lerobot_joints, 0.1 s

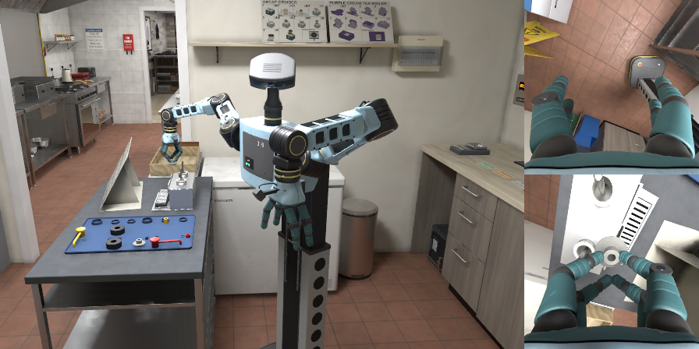R joints 55 119 -83 66 116 -74 -50, 139 -749 221, 2 0 -100, 100 -9 2, 16, tips 19 -16 130, 19 16 131, -19 6 127, -19 -6 127. L joints 20 129 -21 106 -54 84 -90, 345 478 367, 0 0 -100, 0 -100 0, 112, tips 19 66 131, 19 -66 131, -19 -66 131, -19 66 131. Torso joints 833. Base. Camera 916 1228 820, -53 -79 -31, -83 55 1
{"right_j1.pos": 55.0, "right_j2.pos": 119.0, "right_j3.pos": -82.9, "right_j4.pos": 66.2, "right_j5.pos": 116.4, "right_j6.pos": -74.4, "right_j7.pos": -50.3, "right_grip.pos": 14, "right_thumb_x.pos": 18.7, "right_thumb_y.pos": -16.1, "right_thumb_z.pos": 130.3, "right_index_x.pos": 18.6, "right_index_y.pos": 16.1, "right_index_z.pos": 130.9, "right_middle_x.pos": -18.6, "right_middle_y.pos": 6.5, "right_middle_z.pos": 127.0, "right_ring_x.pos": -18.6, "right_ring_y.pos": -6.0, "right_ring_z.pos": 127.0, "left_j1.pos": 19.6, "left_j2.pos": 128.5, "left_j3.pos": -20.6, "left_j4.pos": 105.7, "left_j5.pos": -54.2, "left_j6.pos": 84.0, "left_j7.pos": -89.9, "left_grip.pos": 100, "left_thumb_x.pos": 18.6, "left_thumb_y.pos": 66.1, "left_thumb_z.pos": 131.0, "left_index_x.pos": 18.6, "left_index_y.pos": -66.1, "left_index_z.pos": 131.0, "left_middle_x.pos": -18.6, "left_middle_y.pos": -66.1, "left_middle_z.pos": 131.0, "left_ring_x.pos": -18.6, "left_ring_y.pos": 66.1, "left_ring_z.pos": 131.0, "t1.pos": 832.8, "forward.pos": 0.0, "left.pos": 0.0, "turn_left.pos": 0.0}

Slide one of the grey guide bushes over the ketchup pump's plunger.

{"right_j1.pos": 56.3, "right_j2.pos": 116.8, "right_j3.pos": -83.9, "right_j4.pos": 50.9, "right_j5.pos": 117.9, "right_j6.pos": -80.1, "right_j7.pos": -60.8, "right_grip.pos": 1, "right_thumb_x.pos": 18.7, "right_thumb_y.pos": -5.4, "right_thumb_z.pos": 126.4, "right_index_x.pos": 18.6, "right_index_y.pos": -0.9, "right_index_z.pos": 123.9, "right_middle_x.pos": -18.6, "right_middle_y.pos": 1.9, "right_middle_z.pos": 124.6, "right_ring_x.pos": -18.6, "right_ring_y.pos": -1.5, "right_ring_z.pos": 124.6, "left_j1.pos": 19.6, "left_j2.pos": 128.6, "left_j3.pos": -20.5, "left_j4.pos": 105.7, "left_j5.pos": -54.2, "left_j6.pos": 84.0, "left_j7.pos": -89.9, "left_grip.pos": 100, "left_thumb_x.pos": 18.6, "left_thumb_y.pos": 66.1, "left_thumb_z.pos": 131.0, "left_index_x.pos": 18.6, "left_index_y.pos": -66.2, "left_index_z.pos": 131.0, "left_middle_x.pos": -18.6, "left_middle_y.pos": -66.1, "left_middle_z.pos": 131.0, "left_ring_x.pos": -18.6, "left_ring_y.pos": 66.1, "left_ring_z.pos": 131.0, "t1.pos": 832.7, "forward.pos": 0.2, "left.pos": 0.1, "turn_left.pos": 0.0}
